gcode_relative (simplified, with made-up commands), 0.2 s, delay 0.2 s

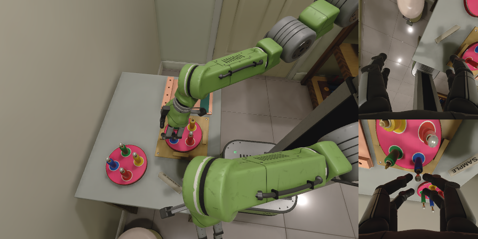R 546 87 99, 32 8 -94, -27 96 -1, 19, tips 19 -18 146, 18 17 146, -18 17 146, -18 -16 146. L 426 331 164, -1 0 -100, 37 -93 0, 126, tips 18 74 147, 18 -74 147, -18 -74 147, -18 74 147. Base. Camera 468 393 696, 6 -51 -86, -99 -11 -1

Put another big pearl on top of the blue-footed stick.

T1 G91 G1 X0.1 Y-0.4 Z0.2 A0.0 B0.0 C0.0 S15.7
T1 M100 (thumb) 0.0 3.9 -0.1
T1 M100 (index) 0.0 -3.4 0.4
T1 M100 (middle) 0.0 -4.2 -0.1
T1 M100 (ring) 0.0 3.4 0.3
